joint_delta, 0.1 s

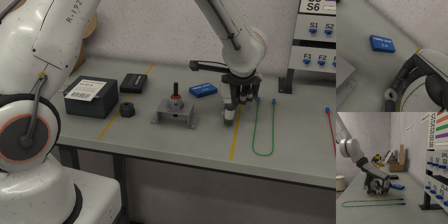R joints 32 31 109 62 30 -111, 621 -228 859, 1 0 -100, 99 17 1, 12, tips 24 42 154, 25 89 156, 9 62 99, -14 58 88, -30 57 79. Torso joints 539. Camera -302 -378 1418, 81 29 -51, 34 -94 0

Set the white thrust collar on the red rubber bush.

R500487501476505524497t500502500i500498499m500501498r500500498l500500499
